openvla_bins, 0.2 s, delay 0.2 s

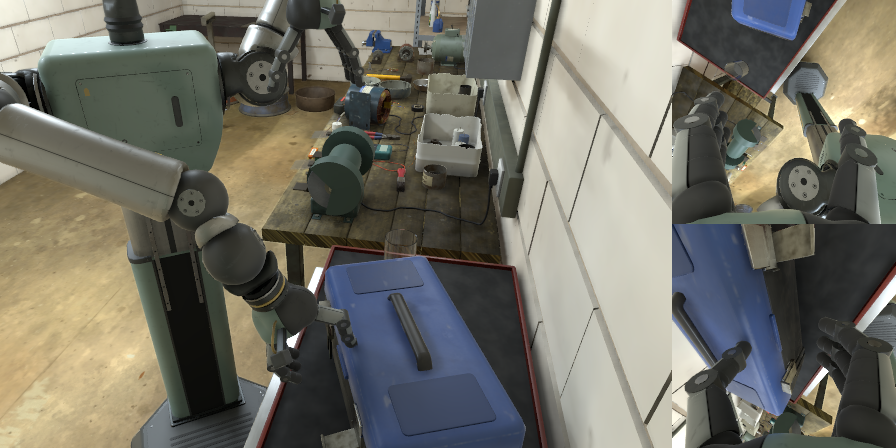R -24 194 736, 44 68 59, -89 43 17, 77, tips 0 -48 145, 23 47 147, 0 47 147, -23 47 147. L -36 -252 839, 0 85 53, -93 19 -32, 126, tips 0 76 145, 23 -74 147, 0 -74 147, -23 -74 147. Camera 1687, 0 -85 -53

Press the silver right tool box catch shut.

127 132 131 128 128 128 137 128 131 128 128 128 128 128 128 128 128 128 128 127 128 128 128 128 128 255 128 128 128 128 128 128 128 128 128 128 128 128
